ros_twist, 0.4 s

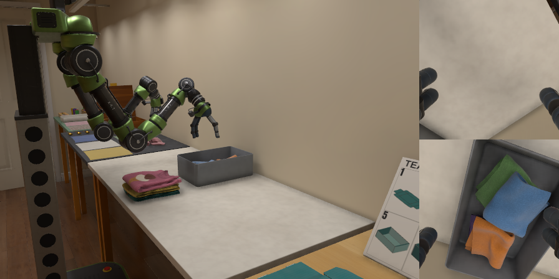R 588 -248 224, 11 -5 -99, -43 90 -10, 109, tips 0 -64 146, 12 63 147, -12 63 147. L 531 235 229, 9 3 -100, 67 73 9, 105, tips 0 62 146, 12 -61 147, -12 -60 147. Base. Camera -122 -1659 538, 45 87 -21, 89 -46 -3

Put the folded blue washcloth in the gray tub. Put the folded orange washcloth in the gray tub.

right_twist: {linear: {x: -0.069, y: -0.011, z: 0.024}, angular: {x: 0.01, y: 0.03, z: 0.10}}
right_gripper: {position: 0.122}
right_thumb: {thumb_x: 0.000, thumb_y: -0.013, thumb_z: 0.000}
right_index: {index_x: 0.000, index_y: 0.013, index_z: 0.000}
right_middle: {middle_x: 0.000, middle_y: 0.013, middle_z: 0.000}
left_twist: {linear: {x: -0.057, y: -0.003, z: 0.026}, angular: {x: 0.01, y: 0.00, z: -0.05}}
left_gripper: {position: 0.120}
left_thumb: {thumb_x: 0.000, thumb_y: 0.014, thumb_z: 0.000}
left_index: {index_x: 0.000, index_y: -0.013, index_z: 0.000}
left_middle: {middle_x: 0.000, middle_y: -0.015, middle_z: 0.000}
cmd_vel: {linear: {x: 0.000, y: 0.000}, angular: {z: 0.000}}
